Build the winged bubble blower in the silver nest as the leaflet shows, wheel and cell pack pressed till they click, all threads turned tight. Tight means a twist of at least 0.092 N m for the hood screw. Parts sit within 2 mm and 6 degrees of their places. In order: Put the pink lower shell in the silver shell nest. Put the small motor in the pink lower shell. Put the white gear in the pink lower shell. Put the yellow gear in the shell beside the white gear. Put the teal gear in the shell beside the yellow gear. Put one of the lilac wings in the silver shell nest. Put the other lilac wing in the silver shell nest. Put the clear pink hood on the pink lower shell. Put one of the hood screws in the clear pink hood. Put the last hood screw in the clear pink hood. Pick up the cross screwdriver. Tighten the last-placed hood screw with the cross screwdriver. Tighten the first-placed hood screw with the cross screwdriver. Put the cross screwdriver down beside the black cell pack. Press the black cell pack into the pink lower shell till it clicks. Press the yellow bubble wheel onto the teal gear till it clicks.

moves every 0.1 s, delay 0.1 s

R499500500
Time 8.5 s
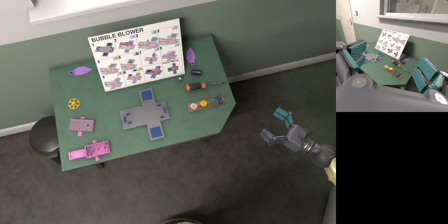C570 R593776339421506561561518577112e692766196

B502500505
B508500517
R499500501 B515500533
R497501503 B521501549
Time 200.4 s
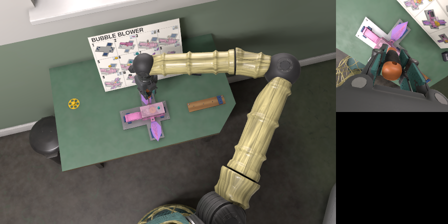C570 R474801382499600499590501543030e592724367

R499502499500552499500
R499502499500552499500e496498501
R499502499500552499500
R499502499500552499500
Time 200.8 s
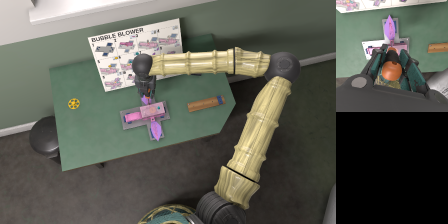C570 R473801382499600499595500468030e591723367

R499502499500552499500
R499502499500552499500
R499502500500552499500
R499502500500537499500e496498501
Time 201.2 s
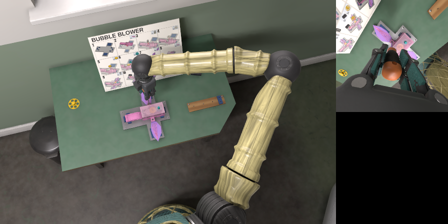C570 R473801382499600500546500411030e590719366

R500502499500517499500
hold
hold
hold
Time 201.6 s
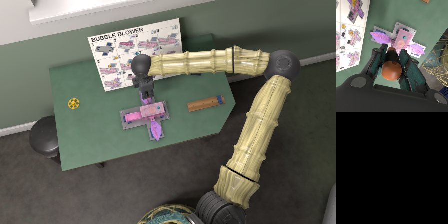C570 R473801382499600500532500405030e590720367

hold
hold
R500498500499494499500
R501494499500486499500
R500494498500471499500
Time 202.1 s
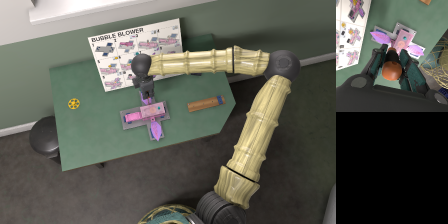C570 R473800382500600499541499409030e590720366

R500496498500457500500
R500498499500451500500
R501499499500450500500e503508501
R502499499500449500500
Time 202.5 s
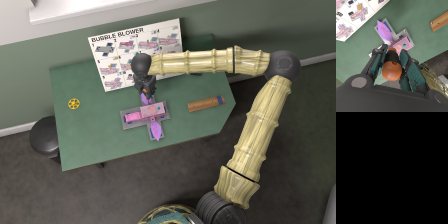C570 R473799381500600499590500456030e591721367

R502500500500449500500
R502500501500449500500
R501500501500450500500
R501499501500450500500e502507501
